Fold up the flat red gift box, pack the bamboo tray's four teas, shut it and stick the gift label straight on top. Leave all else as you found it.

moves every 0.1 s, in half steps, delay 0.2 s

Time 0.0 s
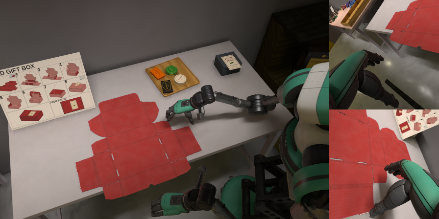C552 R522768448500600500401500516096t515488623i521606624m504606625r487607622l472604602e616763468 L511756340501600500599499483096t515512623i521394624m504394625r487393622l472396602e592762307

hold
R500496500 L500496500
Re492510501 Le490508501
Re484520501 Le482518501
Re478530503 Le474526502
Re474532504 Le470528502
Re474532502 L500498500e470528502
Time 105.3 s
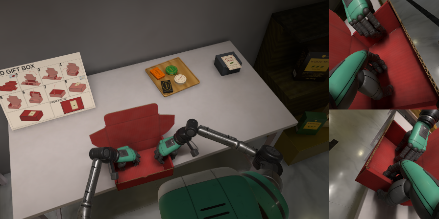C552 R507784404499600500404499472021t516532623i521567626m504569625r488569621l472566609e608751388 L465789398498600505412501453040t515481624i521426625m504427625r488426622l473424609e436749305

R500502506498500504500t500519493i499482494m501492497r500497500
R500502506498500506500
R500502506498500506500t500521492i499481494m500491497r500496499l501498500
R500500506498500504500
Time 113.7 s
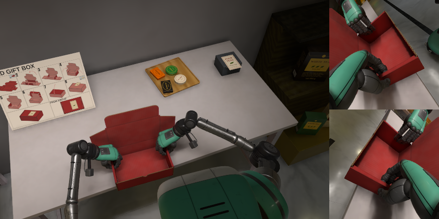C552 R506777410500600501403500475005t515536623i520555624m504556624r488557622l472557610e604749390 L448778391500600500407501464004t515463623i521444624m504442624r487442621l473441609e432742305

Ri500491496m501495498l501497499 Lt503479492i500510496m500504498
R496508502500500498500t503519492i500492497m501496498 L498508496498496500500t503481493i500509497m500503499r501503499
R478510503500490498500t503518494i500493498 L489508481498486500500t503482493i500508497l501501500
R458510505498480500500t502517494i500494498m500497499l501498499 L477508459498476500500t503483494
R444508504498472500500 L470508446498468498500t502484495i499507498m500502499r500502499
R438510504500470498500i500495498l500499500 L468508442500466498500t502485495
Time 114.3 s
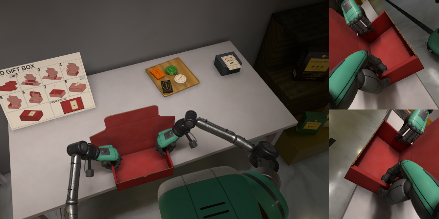C552 R504777411500600501405501470005t515535623i521554624m504555624r487556622l473556609e599750392 L448778389500600500409500460005t515463624i521444625m504442624r488442621l473441609e430743300

R438510504500470498500t502517494i500496498m500498499 L470508444498468498500t502486495i499506498
R444510504500472500500t502516495l500499500 L473508450498472498500t502487495e477502425
R464510502 L482508467498480500500t502488496r500502500e485498451
R484510503498494500500t502517494
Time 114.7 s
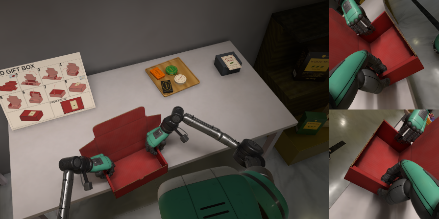C552 R492777411501600501413501450005t515535623i521554624m504555624r487556622l473557609e583751395 L442778378500600500419500441005t515463624i520444625m504442624r488441621l473441609e424745284

Rt502518493i500495498 Lt502487495
hold
Rt502519493i499493498m500497499l500498499 Lt503486495r501503499
Lt503485495i500507497 B503495503
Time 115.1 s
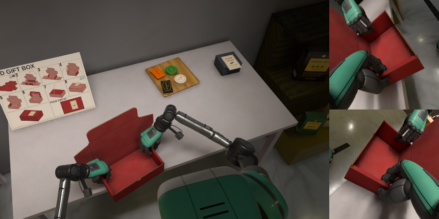C552 R489777412500600501416500445005t515535623i521554624m504556624r487556622l473557609e581751395 L440778375500600500423500436005t514463624i520444625m504442624r487441622l473441609e424745281

Lt503484495i500508497 B509486509
R500510504l500499500 Lr500503499 B517475516
Rt502517494i500494498r501496498 Lt503484494 B524465522
Rm500497499 B530457526
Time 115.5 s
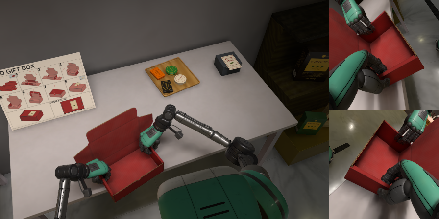C552 R488777413500600501417501444005t515535623i520554624m504556624r487556622l473557609e580751402 L440778376500600501424500435005t515463624i521444625m504442624r488441621l473441609e426745284

Rt502516495i500495498l500498499 Lt502485494i500507497 B534451531
Rt501515495m500498499r500497499 B537447534
B539444536
Rt501514495l500499500 Lt502483494l500502499 B540443537
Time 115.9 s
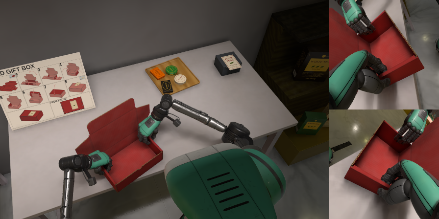C552 R485777430500600501422500437005t515535623i521555624m504556625r488556621l473557609e578751427 L440778389500600500429500429005t515463624i521444624m504442624r488441621l473441609e434745296

Lt503482493i499508497m500503499 B539444536
Rt501515495 Lt503481493 B536448534
L498506500l500501500 B532454530
B527461525
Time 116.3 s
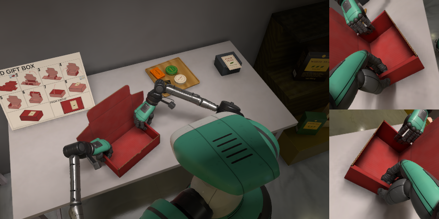C552 R479777450500600501429500430005t515535623i521555624m504556624r487557622l473557609e572751456 L439778405500600500437500422005t515463624i521444624m504442624r488442621l473441609e442745311

B521469520
B515478514
Rt502516494i499493497m500497499l500498499 B508489507
Lt502482493l500502499
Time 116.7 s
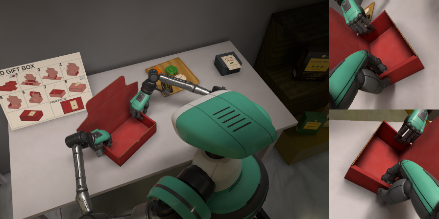C552 R474777463500600501434500425005t515535623i521555624m504556624r487557622l473558609e567751473 L437778415500600500442500418005t515463624i521444624m504442624r488442621l473441609e446745320

hold
hold
Rt502518494r501496498 Lt503483494
Ri500494498
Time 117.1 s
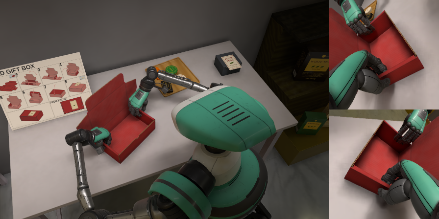C552 R473777464500600501434501425005t515535623i520554624m504556624r487557622l472557609e567751474 L437778416500600500443500418005t515463623i521444624m504442624r488441621l473441609e446745321

hold
Rt502517494r500497499
hold
Lt502484494i500507497l500501500
hold
R498500500500500500500t501511497i500496499m500498500r500498499l500499500 L498500500500500500500t502489497i500505499m500502500r500502500
Rt500502499i500499500m500499500r500499500l500499500 Lt500498499i500501500m500501500r500501500l500501500
Rt500499500i500501500m500501500r500501500l500501500 Lt500501500i499500500m500499500r500499500l500499500
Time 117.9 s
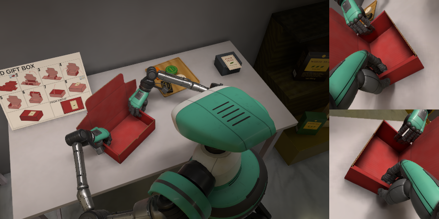C552 R473777465500600501435501424006t515535623i520555624m504556625r487557621l472558609e566751474 L437778416500600500443500418005t515463624i521443624m504442625r487441621l473441609e446745321

Rt500499500i500501500m500502500r500502500l500502500 L500502500t500501500i500499500m500498500r500498500l500498500
R500502502t500499500i500502500m500503500r500503500l500503500 Lt500501500i500498500m500497500r500497500l500497500
Rt500498500i500503500m500503500r500503500l500503500 Lt500502500i500497500m500497500r500497500l500497500
Rt500493500i500509500m500508500r500509500l500508500 Lt500508500i500492500m500493500r500493500l500492500
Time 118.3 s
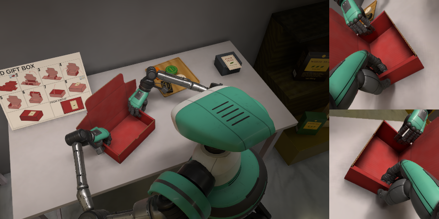C552 R473777465500600501434500424010t515533624i521556625m504558625r487559621l472559609e566751474 L437778416500600500443500418009t515465624i521442625m504440625r487439622l473439609e446745321

Rt500493500i500510500m500508500r500509500l500508500 Lt500509500i500492500r500493500l500492500
Ri500508501m500507501l500508500 Lm500495500
Rt501498501 Li500497500
Ll500499500
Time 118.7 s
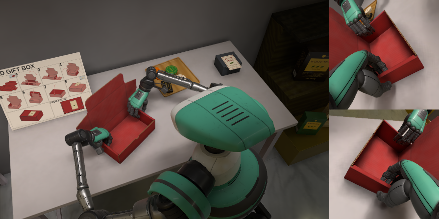C552 R473777465500600501434500425025t514526624i521566625m503567625r487568622l473568609e566751474 L437778416500600500443500418025t515474624i521434625m504433625r487432622l473431609e446745321

Rl500501500 Lm500499501
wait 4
R502498498 L502498498
R504496496 L504496498
hold
hold
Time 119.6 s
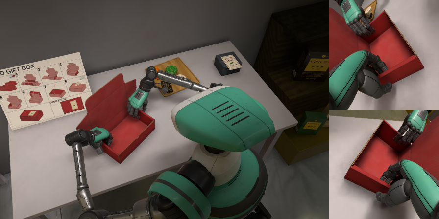C552 R473777465500600501434500425027t515526625i521568626m503568626r487569622l473571609e567751474 L437778416500600500443500418027t514475624i521432625m504431626r487431622l473430609e446745321

hold
R500496500 L500496500
R500482500e497490492 L500482498e510498505
R500462500e497474484 L500462498e519488511
R502446500502500502500e495460480 L502448498502500502500e523474515
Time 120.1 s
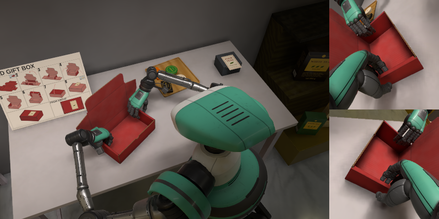C552 R474776464500600501434500425027t515526625i521568626m503568626r487569622l473571609e567750474 L437777416500600500443500418027t514475624i521432625m504431626r487431622l473430609e446745321

R504446498e495458478 L504446500e523468515
R502452498500500500500e495458480 L502452500500500500500e521466515
R498462500e495460480 L500462500e521468515
R498480502e497466480 L498480500498500498500e523474513
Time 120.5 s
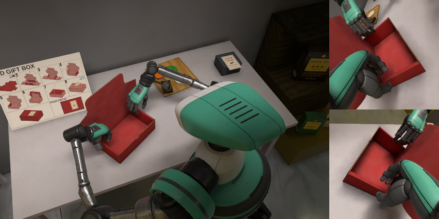C552 R474765464499600502434500425027t515526625i521568626m503568626r487569622l473571609e566742470 L437766416499600501443500418027t514475624i521432625m504431626r487431622l473430609e451739324

R500496500500500498500e497486484 L500496500e517490511
hold
hold
hold
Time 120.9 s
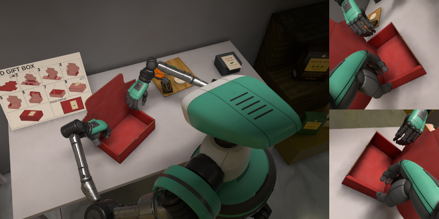C552 R474762464500600501434501425027t515526625i521568626m503568626r487569622l473571609e565738467 L437763416500600500443500418027t514475624i521432625m504431626r487431622l473430609e454736326

hold
R534500500500512500500t500496500i500504500m501504500r500503500l500503500
R566502500500524500500t500491500i500509500m501509500r500509500l500509500
R586504504500534500500t500486500i500514500m500514500r500513500l500511500
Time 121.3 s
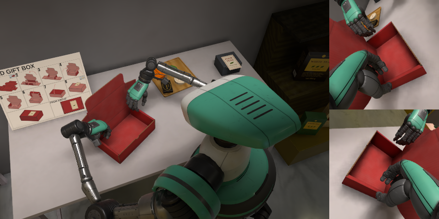C552 R474762464500600501434501425028t515526625i521568626m504568626r487569622l473571609e567739467 L437763416500600500443500418027t514475624i521432625m504431626r487431622l473430609e454736326

R583502513500538500500t500483500i500517500m500516500r501514500l500516499
R564504526500540500500t500482500i500517500m500517500r500517500l500516498
R541504539500538500500t500482500i500517500m500517500r500518500l500516496
R523506551500538500500t500487500i500512500m500513500r500514500l500510496
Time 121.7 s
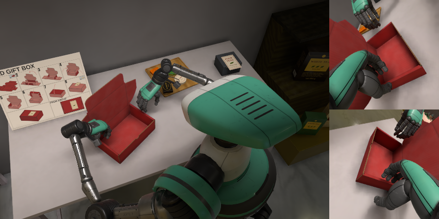C552 R490763466500600501417500443061t515509625i521585626m504585626r488584622l473587609e589741468 L437763416500600500443500418027t514475624i521432625m504431626r487431622l473430609e454736326

R516506557500540500500m500507499
R512506559500540500500
R512504559500540500500
R514506557500540500500l499502499
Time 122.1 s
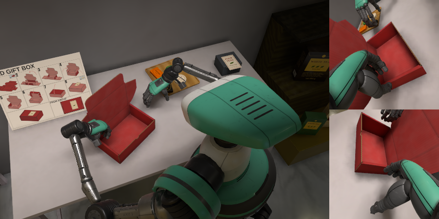C552 R495764478500600501404500472092t515493625i521600626m504600625r487601622l473598605e596740468 L437763416500600500443500418027t514475624i521432625m504431626r487431622l473430609e454736326

R514506557500540498500
R512506559502540500500
R512504559502540500500
R512504557502540500500
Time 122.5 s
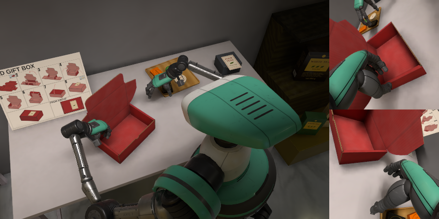C552 R498765489500600500400500497092t515493625i521600626m504600625r488601622l473598605e600739468 L437763416500600500443500418027t514475624i521432625m504431626r487431622l473430609e454736326

R514504557500540500500
R514506557500540500500
R512506559502540500500
R512506557502538500500
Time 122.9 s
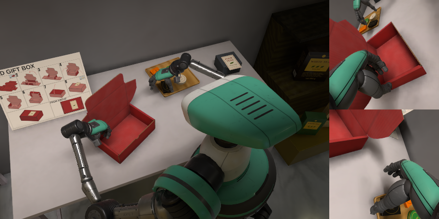C552 R500766501500600500403500525092t515493625i521600626m504600625r488601622l472599605e601738467 L437763416500600500443500418027t514475624i521432625m504431626r487431622l473430609e454736326

R512504557502538500500
R514504557500540500500
R512504557500540500500
R512506557502540500500
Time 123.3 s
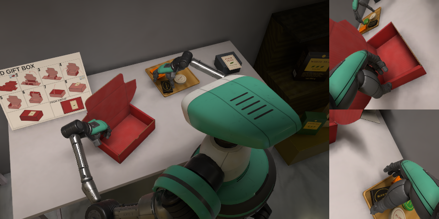C552 R503768513500600501414500551092t515493625i521600626m504600625r488601622l472599605e600739467 L437763416500600500443500418027t514475624i521432625m504431626r487431622l473430609e454736326

R512506557502540500500
R514506557502540500500
R514504557500540500500
R512504557502540500500
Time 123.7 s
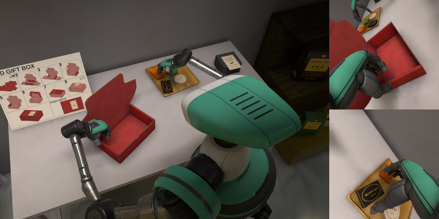C552 R506769524500600500432500573092t515493625i521600626m504600625r488601622l472599605e596740468 L437763416500600500443500418027t514475624i521432625m504431626r487431622l473430609e454736326

R512504559502540500500
R512506557502540500500
R514506559500540500500
R512506557500540498500
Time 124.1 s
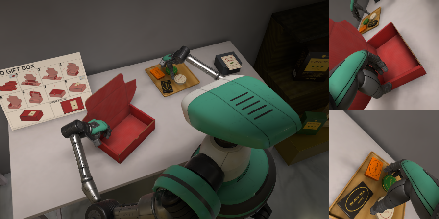C552 R508770537500600500456500590092t515493625i521600626m504600625r488601622l472599605e589740469 L437763416500600500443500418027t514475624i521432625m504431626r487431622l473430609e454736326

R514504557502540498500
R512504557502540500500
R511504553502536500500
R508502534502524500500
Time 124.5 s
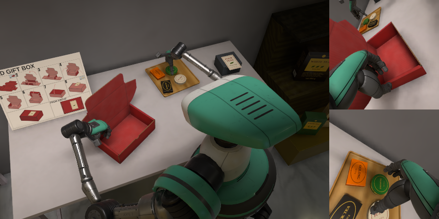C552 R511771548501600500483500599092t515493625i521600626m504600625r488601622l472599605e580737470 L437763416500600500443500418027t514475624i521432625m504431626r487431622l473430609e454736326

hold
R500500502
R500500500
hold
